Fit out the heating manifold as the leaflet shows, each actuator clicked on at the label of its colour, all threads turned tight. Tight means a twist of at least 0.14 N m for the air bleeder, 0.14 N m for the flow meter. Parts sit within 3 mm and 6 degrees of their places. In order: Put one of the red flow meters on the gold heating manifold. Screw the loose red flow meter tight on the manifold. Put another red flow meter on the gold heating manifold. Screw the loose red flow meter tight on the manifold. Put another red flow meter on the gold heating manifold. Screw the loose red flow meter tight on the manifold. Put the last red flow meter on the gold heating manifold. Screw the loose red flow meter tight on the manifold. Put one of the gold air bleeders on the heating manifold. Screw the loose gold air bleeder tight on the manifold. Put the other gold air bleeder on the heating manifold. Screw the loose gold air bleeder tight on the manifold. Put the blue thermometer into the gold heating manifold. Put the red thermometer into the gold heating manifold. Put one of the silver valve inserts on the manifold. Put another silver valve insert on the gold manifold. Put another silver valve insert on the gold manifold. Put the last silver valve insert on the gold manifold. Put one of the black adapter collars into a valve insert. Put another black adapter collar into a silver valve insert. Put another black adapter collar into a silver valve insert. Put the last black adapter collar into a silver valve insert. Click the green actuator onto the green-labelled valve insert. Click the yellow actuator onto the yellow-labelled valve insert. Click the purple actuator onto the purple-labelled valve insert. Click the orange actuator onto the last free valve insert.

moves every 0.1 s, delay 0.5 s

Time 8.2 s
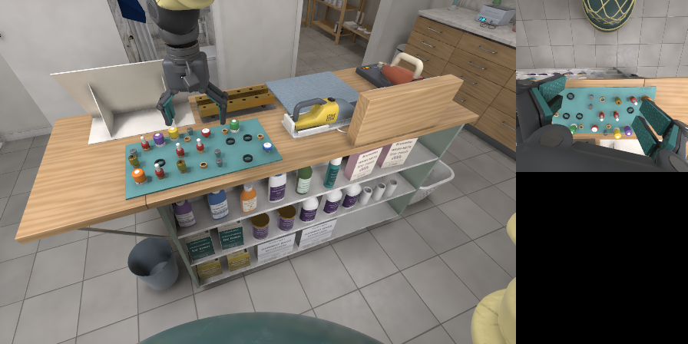C546 R466586377500600500400500497112e537466303

hold
B504500503
B513500512
B524501524
R498502503 B535501534
B545502542
R499501501 B553502550
B557503553
B559503556
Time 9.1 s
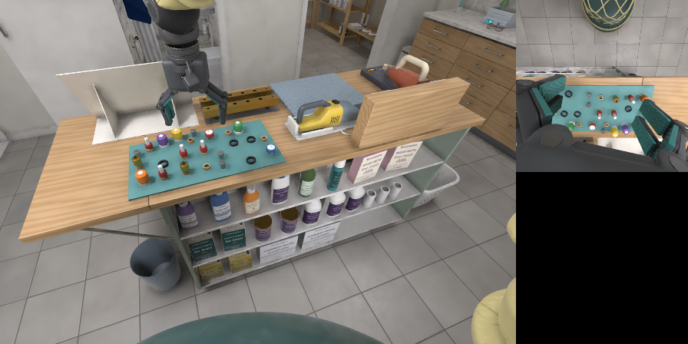C545 R466585377500600500400500497112e537466304

R498500500 B560503555
B556503552
B549502546
B541502537
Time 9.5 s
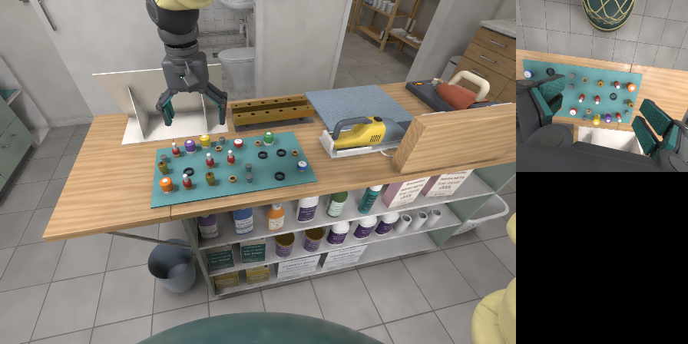C546 R466586377500600500400500497112e537466303

B531501529
R501499498 B519501516
R502498498
hold
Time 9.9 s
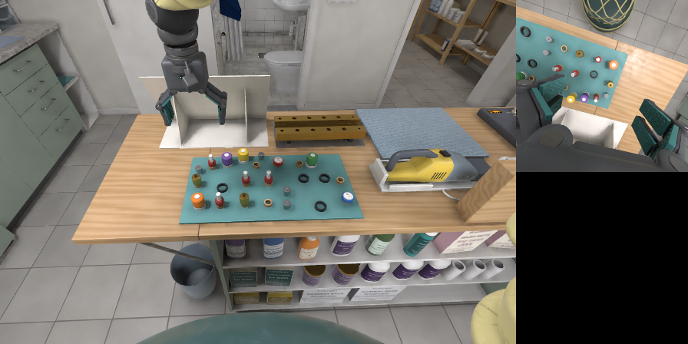C546 R466586377500600500400500497112e537466302

hold
hold
hold
hold
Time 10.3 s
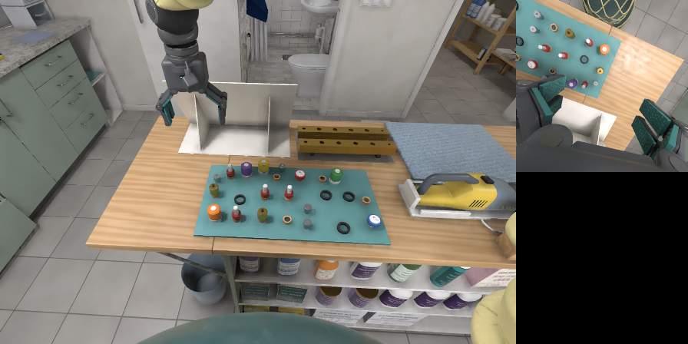C546 R466586377501600499400501497112e538466302

R501499499
hold
hold
hold
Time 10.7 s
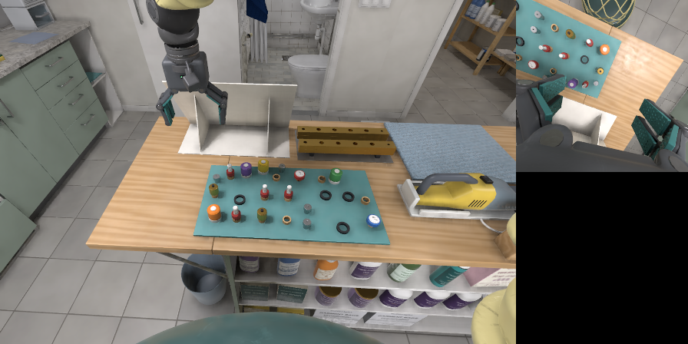C546 R466586377500600500400500497112e538466303

R503497509500493500500
R506493521500484500500
R509491535500475500500
R511489545500468500500
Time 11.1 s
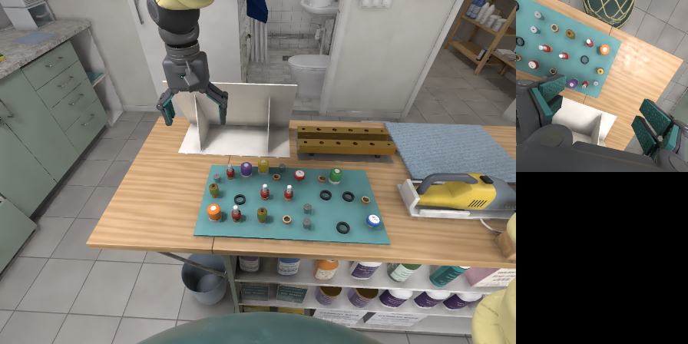C546 R466586377500600500400500497112e538466303

R512486552500465500500
R514484556500465500500
R514484557501465500500e521533538
R514484558501465500500e517535537
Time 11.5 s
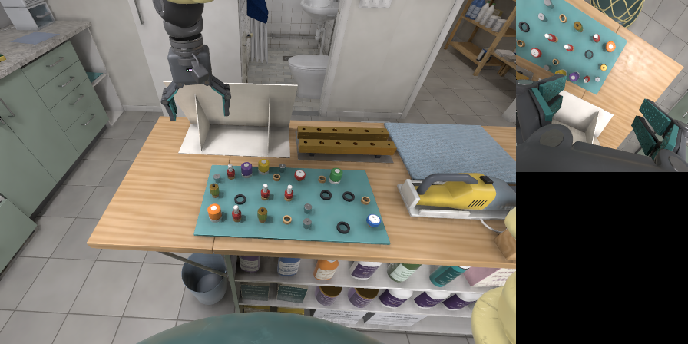C546 R468583386500600500403500474112e543469310

R514484557501465500500
R513485556501465500500
R512486553501465500500
R511487549501465500500
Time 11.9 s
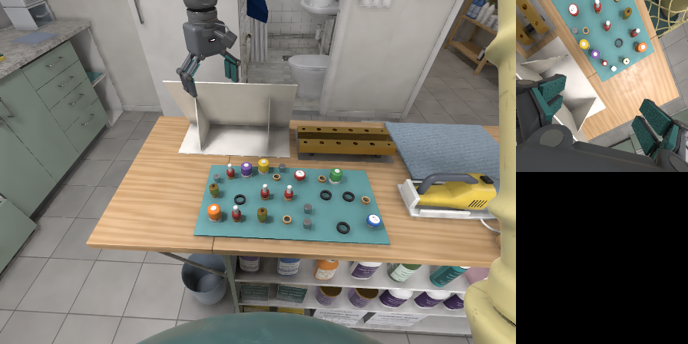C546 R474576410500600500431500428112e554483327

R510489544501465500500
R509491540501466499500
R507493535501472499500
R505495530501480500500
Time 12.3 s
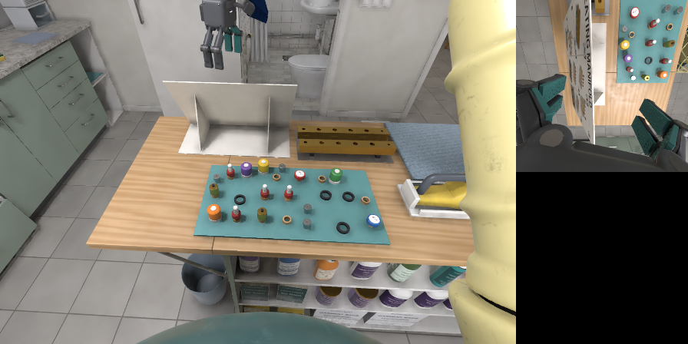C546 R481569434500600499478499402112e556498341

R505498525501490500500
R504500521
R501503514
R500505508
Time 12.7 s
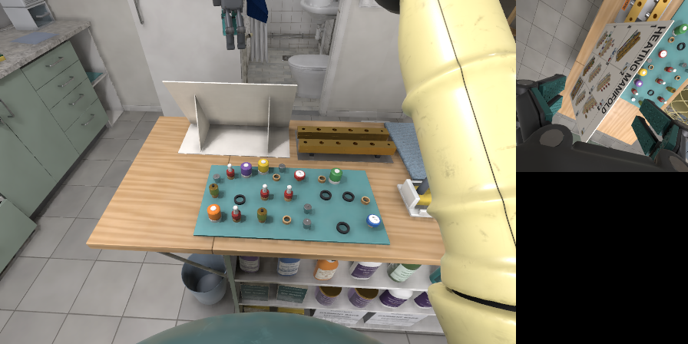C546 R485565452500600499527499404112e549513350

R500503503
hold
hold
hold
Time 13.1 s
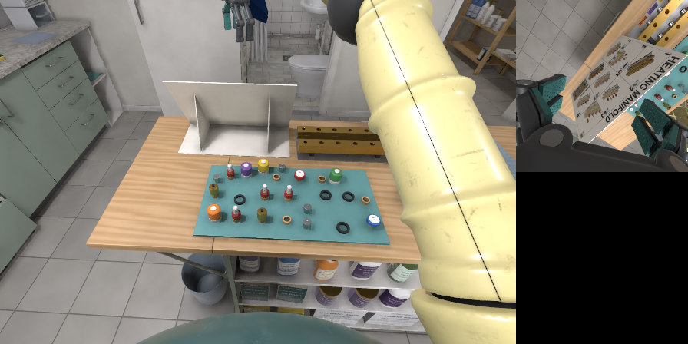C546 R487565462499600499536500407112e540523354

R500500500
hold
R502500495500503500500
R505502485500508500500e528481494
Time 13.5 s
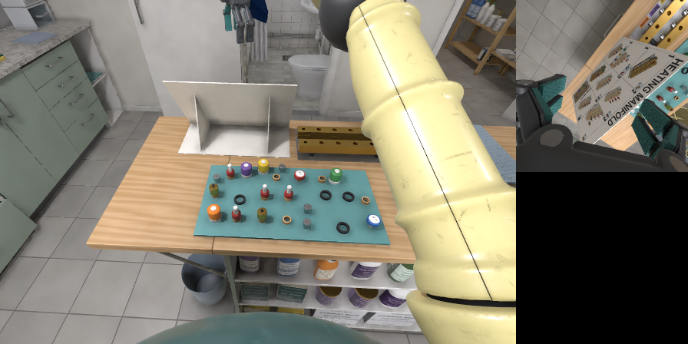C546 R487566463500600500535500406112e539524355

R511503473500514500460
R516504463500519500460
R519505456500522501460
R520507449500524501460e550459472
R523507443499525500476e548461468
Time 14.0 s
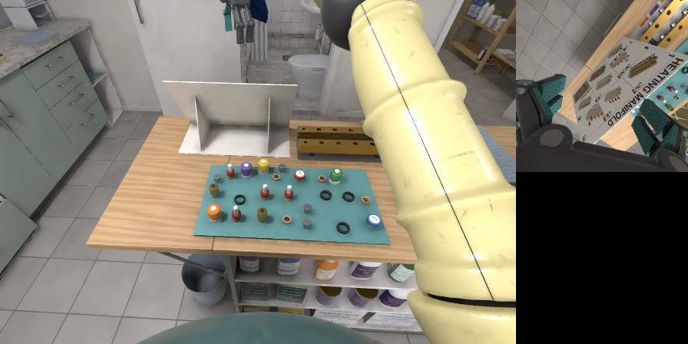C546 R488566461500600500532500405112e545520354

R524507441499526500500
R524507441499526501500
R523508441498526501500
R524509442498526500500e527470461
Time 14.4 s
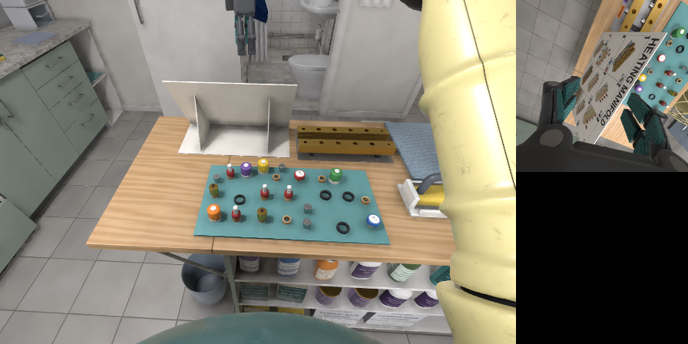C546 R495569444500600501503501400065e567502343

R524510443499526500500e524472461
R523513443499526500500e519474461
R522521445498527500500
R520531450498527500500
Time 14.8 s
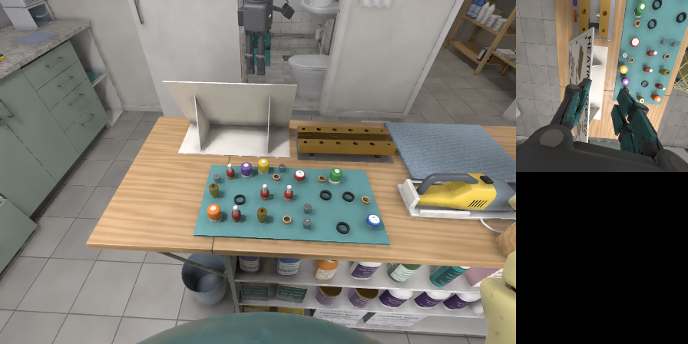C546 R506573419500600502464501407046e583485326

R517541459499526500500
R514547466499526500500
R510549475499526499500e479495501
R507549482499526499500e473498508
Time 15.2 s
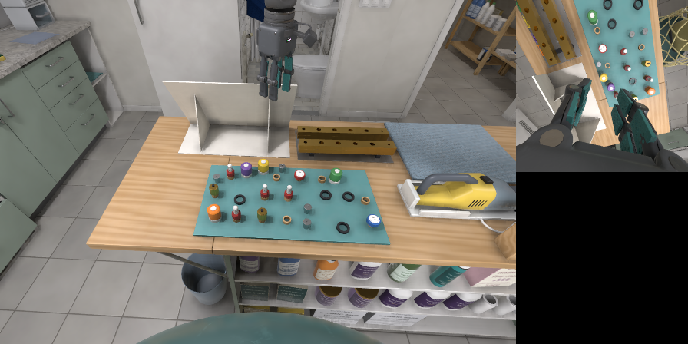C546 R516579394500600501431501428046e591473309

R504546488499525500500
R503542492500524500500
R502537495500519500500
R501531497500513500500
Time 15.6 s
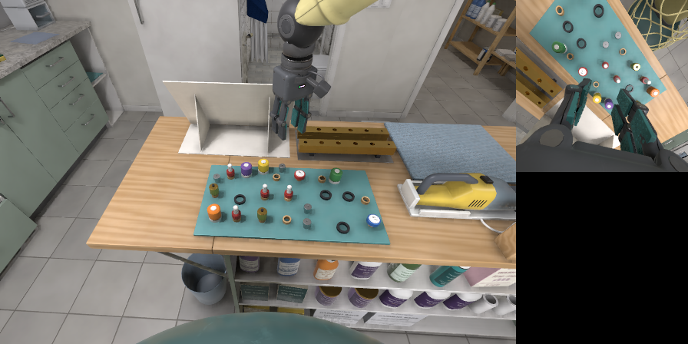C546 R523598377500600501408500461046e585468304

R501526498500506500500
R501521499
R500515499
R499510499
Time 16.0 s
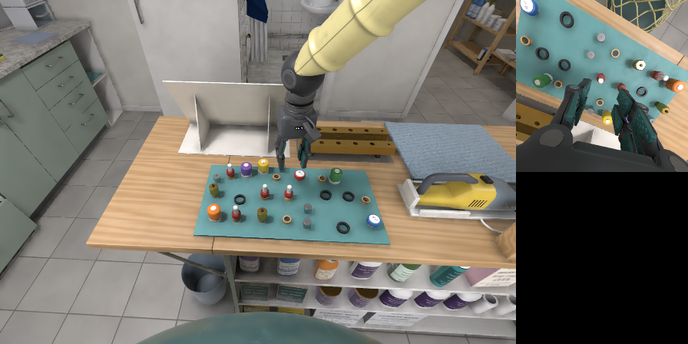C546 R525618372500600500400500498046e572470310

R500504500e499502503
R500501500e502501501
Re501500500
hold
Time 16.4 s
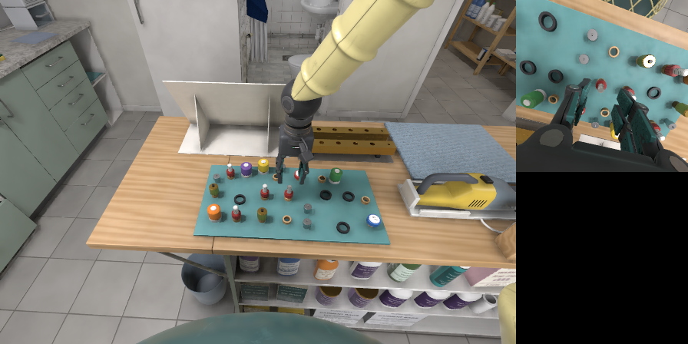C546 R525629371500600499400500506046e566473316

R500502500
R501510501
R502517501
R501522501
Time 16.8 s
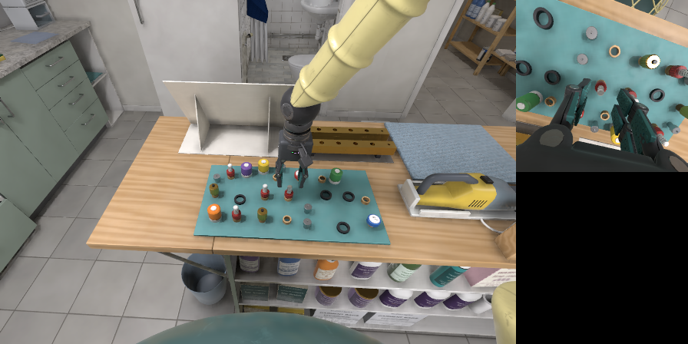C546 R525630371500600500400500506046e566474317

R500523500
R499521499
R499517500e493509511
R500512500e496507508
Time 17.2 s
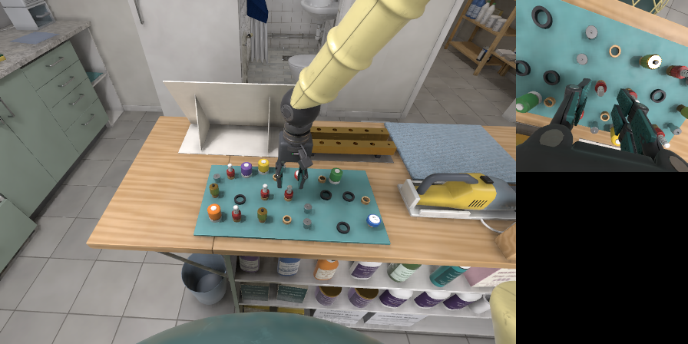C546 R526633371500600500400500506046e565476320

R501508500501500500460e496504505
R500504499500500500460
R499501499500500500460
R500500500500500500465
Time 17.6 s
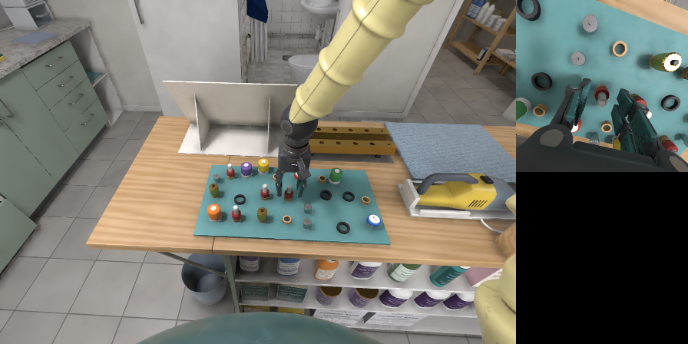C546 R526643371500600499400500506046e561481326

hold
hold
hold
hold
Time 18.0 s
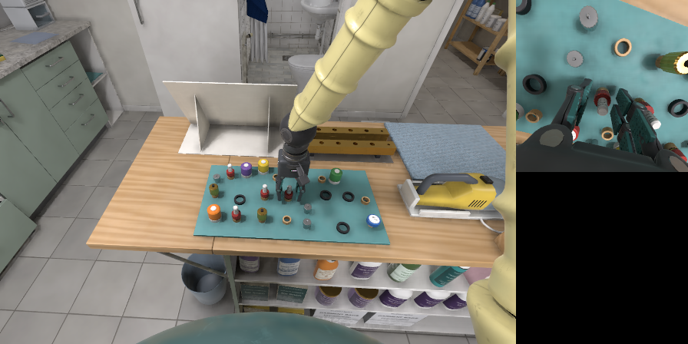C546 R526646371500600500400500506025e560482327

R499488500
R500477500501499500500
R506471503501489500500
R513471508500477500500
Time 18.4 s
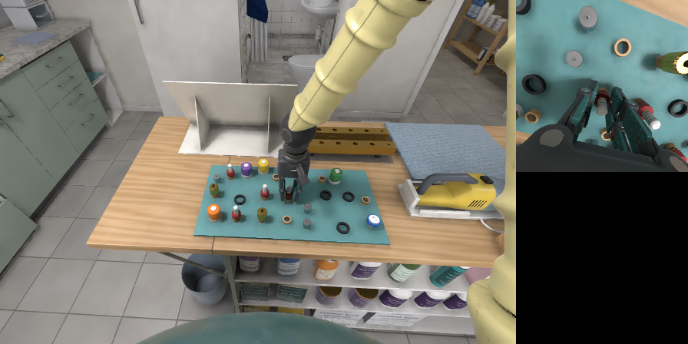C546 R526646371500600500400500506024e560482327

R525475517499464500500
R535480524500456500500e577516497
R542485528500453500500e580525499
R545489530500453499500e573530499
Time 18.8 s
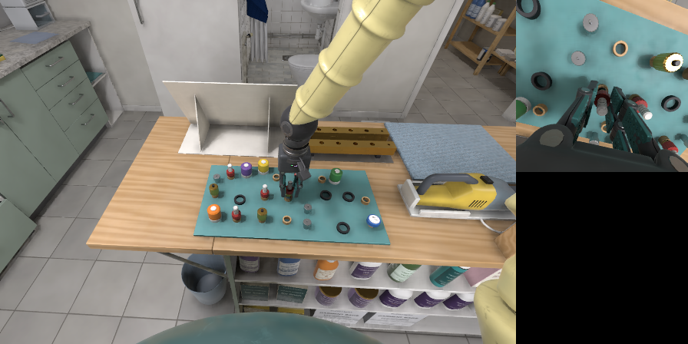C546 R527638372500600501400500499024e565478322

R545492530500454499500e566533498
R543496529500456500500e557534497
R542497529501456500500e549533497
R542497528501457500500e543532496
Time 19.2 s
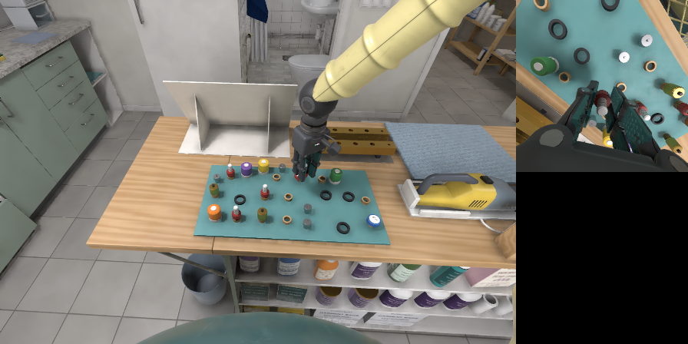C546 R541628381499600500420500440024e596484319

R541497528501458499500e537531496
R539497527501459499500e531530497
R536497525500459500500e529531497
R535497524500458500500e528533498
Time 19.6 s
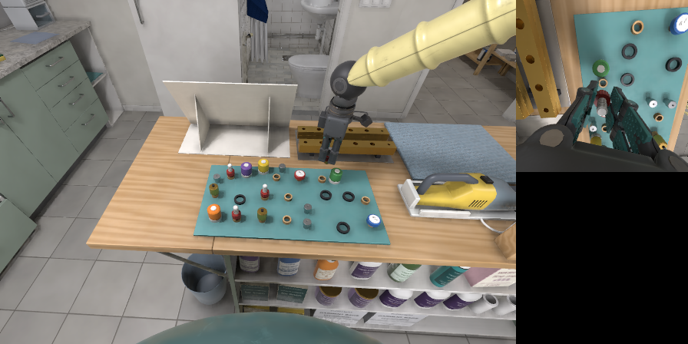C546 R560626394499600500476500403024e623499318

R533498522501458500500e522528498
R531498521501457500500e523533498
R527498519501456499500e528548499
R526499518501455500500e529557499
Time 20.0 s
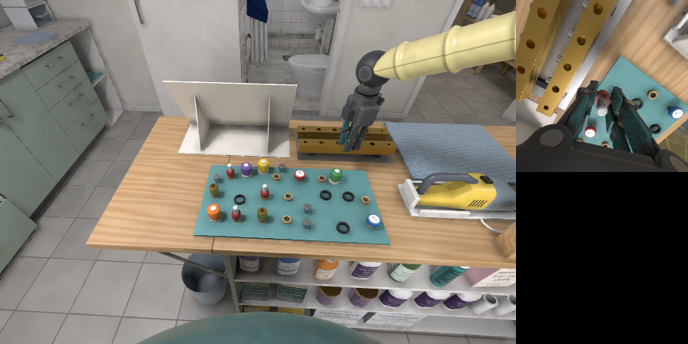C546 R578624406499600500539500408024e638513316

R525500516500456500500e523553499
R522500514500462500500e512535501
R517499512501471500500e504515501
R511499509501483499500e500505502
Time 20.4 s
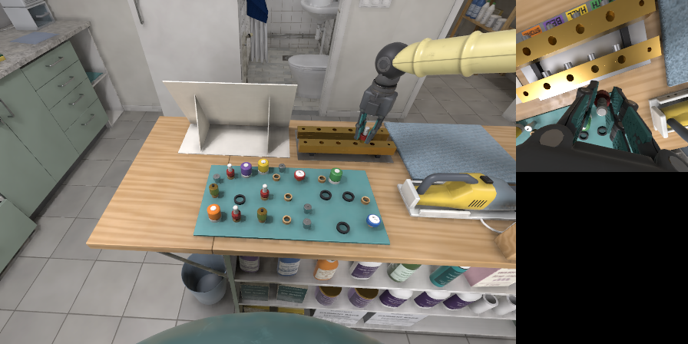C546 R592623416500600500587500451024e650530316

R508500506
R504501503
R501500501
R499499500
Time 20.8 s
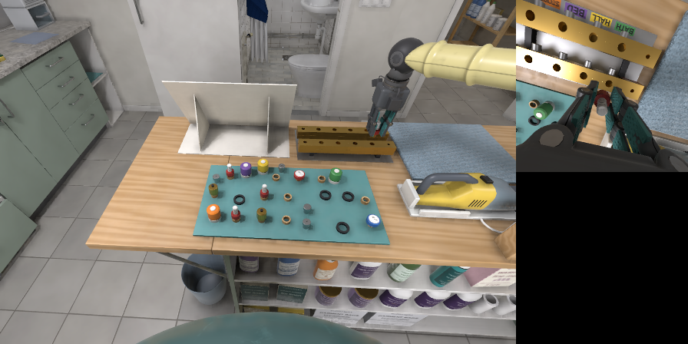C546 R603623422499600499600501506024e655546315

hold
hold
hold
R498508499
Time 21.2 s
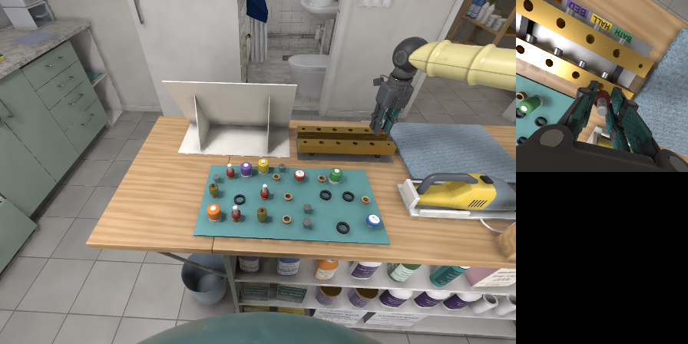C546 R605624424500600500599500511024e655546316

R496516498
R497518499
R498515500
R498511499
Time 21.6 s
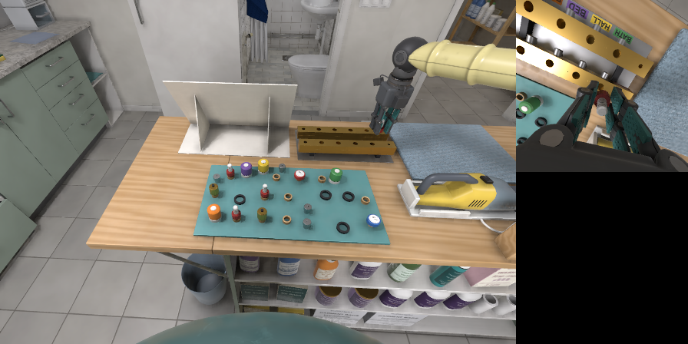C546 R605623424500600500599500511024e655546316

R499507499
R499505499
R499504499
R499504500
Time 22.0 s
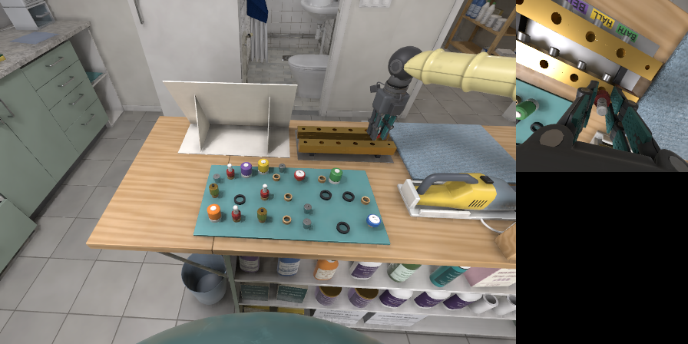C546 R604631424500600500599500511024e655548317

R500503500
hold
hold
hold
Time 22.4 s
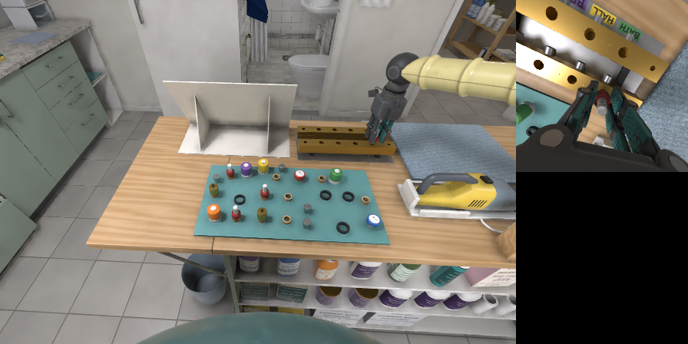C546 R604634423500600500599500511024e655549318

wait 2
R498499499
hold
R499499500
hold
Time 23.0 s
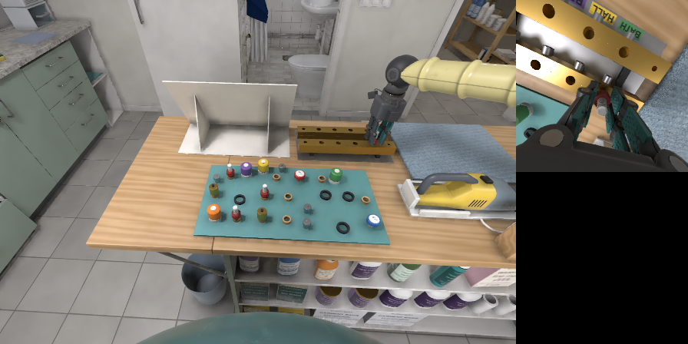C546 R604635424500600500599500511024e655549318

hold
R499502500
R499504500
R499504500
R499502499500504500500e502505499
R499500500500522500500
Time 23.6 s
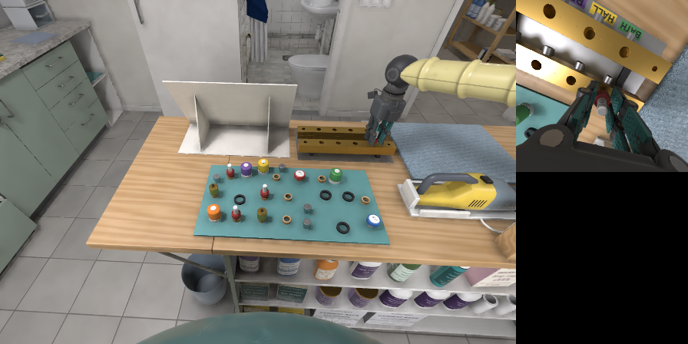C546 R604635424500600500599500511024e655549318

R499500500500541500500
R498500500500550500500e498495501
R498500500500552500500
R499500500501552500500e499496500
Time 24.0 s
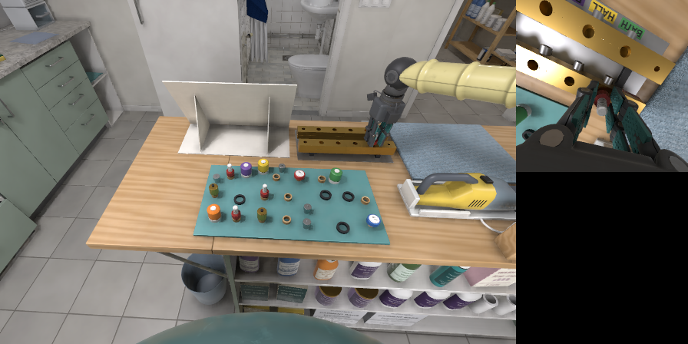C546 R604636424500600500600500509024e655550318

R499500500500552500500
R499500500500552500500
R498500500500551500500e498494500
R498500500500551500500
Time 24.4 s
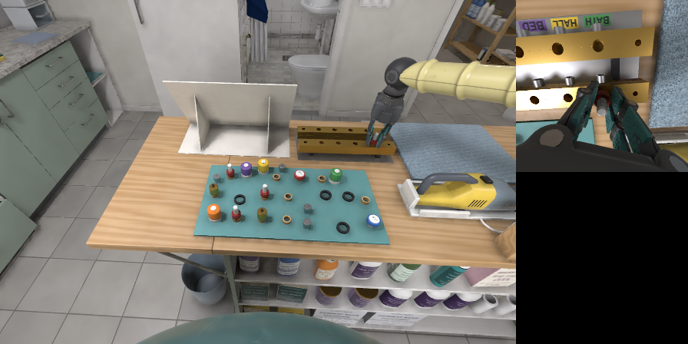C546 R604636424500600500582500443024e654548318

R499500500500551500500e497493501
R499500500500552500500
R498500500500552500500e496492501
R498500500500551499500
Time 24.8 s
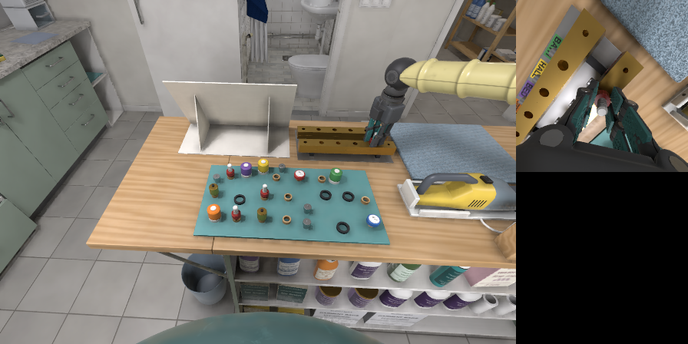C546 R604636424500600500516500401024e653545319

R498500500500551500500e496493501
R498500499500552500500
R498500499500552500500e495491502
R498500500500551500500
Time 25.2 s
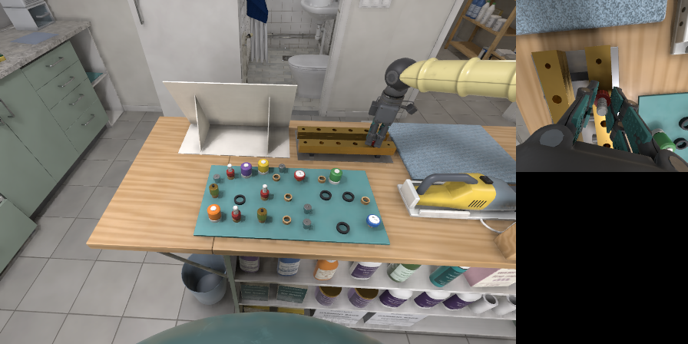C546 R604637424500600500441500419024e652542319

R498500500500551500500e494492503
R498500500500551500500
R498500499500552500500e492489503
R498500500500552500500
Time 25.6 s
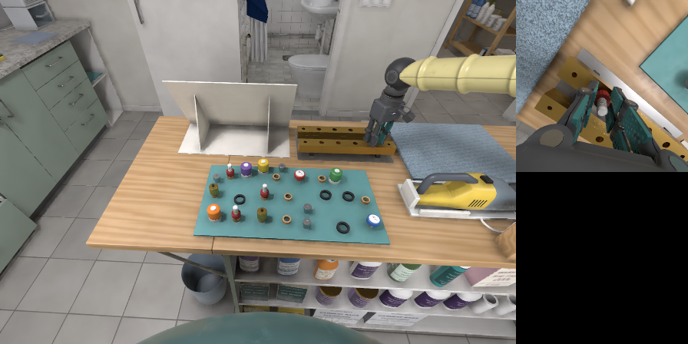C546 R604637424500600500401500485024e649538319

R498500500500551500500e491488503
R498500500500551500500e491489503
R498500500500552500500e490488504
R498500500500552500500
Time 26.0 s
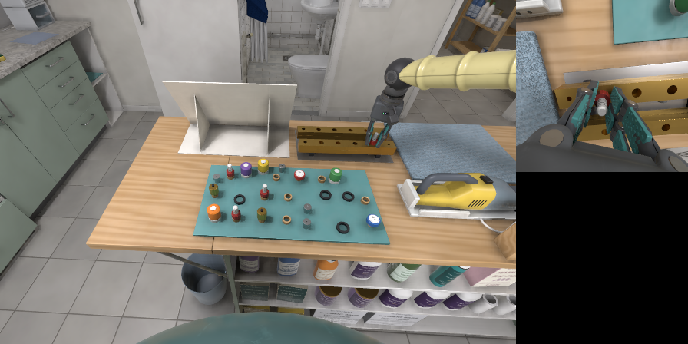C546 R604637424500600500420500560024e646533320

R498500500500553500500e487485504
R498500500500554500500
R498500500500554500500e484485505
R498500500500539500500
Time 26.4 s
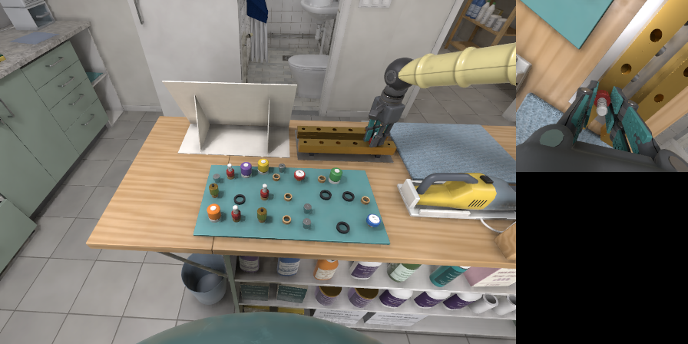C546 R604637424500600500486500599024e642527322

R498500500500518500500
hold
hold
R499499500500500500500 B500500500
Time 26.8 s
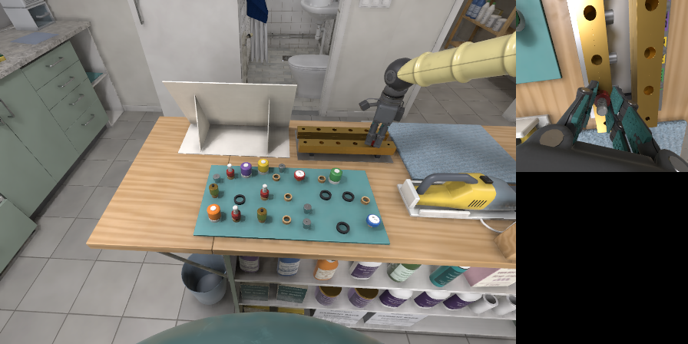C546 R604637424500600500563500578024e636520324

hold
hold
hold
R499499500500500500500
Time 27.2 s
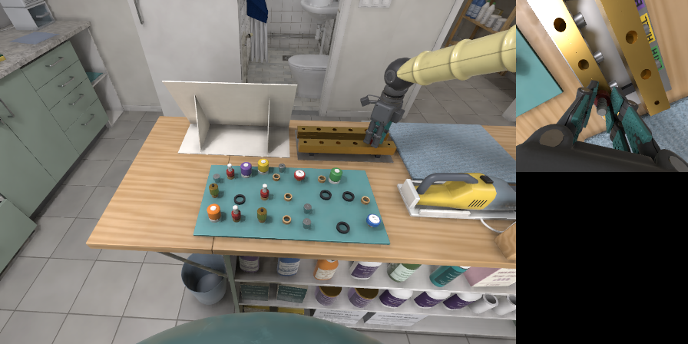C546 R604637423500600500575500566024e634519324

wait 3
R499499500500497500510
R499500500500491500500
R499500500500473500500e509510498
R499500499499455500500
R500500499500447500500e516517496
R500500500500447500500
R500500499500448500500e513516497
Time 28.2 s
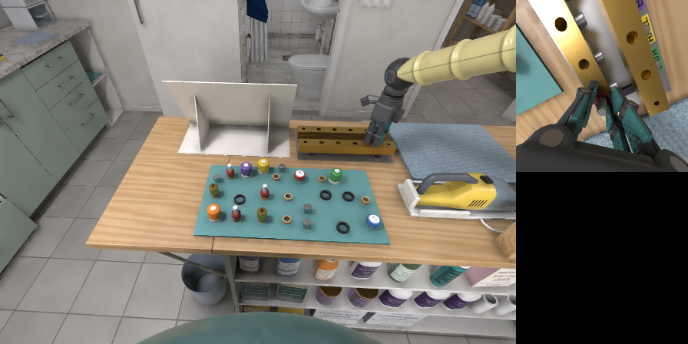C546 R604637424500600500570500571034e635519324

R499499499500447500500
R499500499500447500500e511515497
R499500500500448500500
R500500500499448500500e509514498
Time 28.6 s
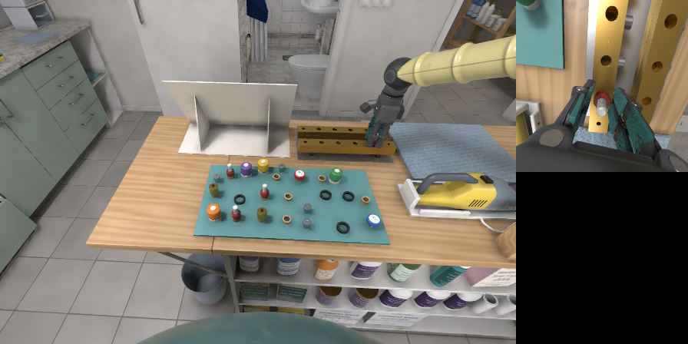C546 R604637424500600500504500600034e641525322

R499499500500447500500
R499500500500448500500e508512497
R499500499500449500500
R500500500500449500500e507511498
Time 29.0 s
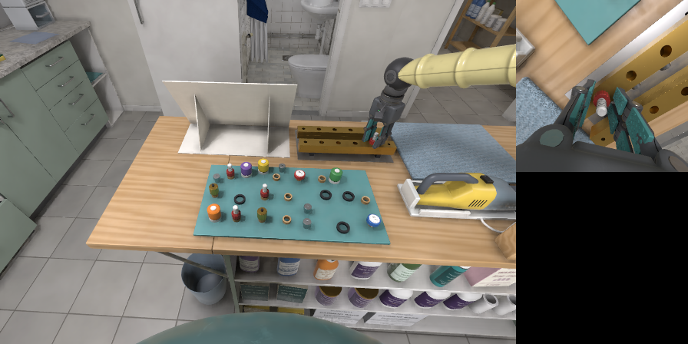C546 R604636423500600500431500572034e646531321

R499499500500450500500
R500500499500450500500e505510499
R499499500500450500500
R499500500500450500500e505511499
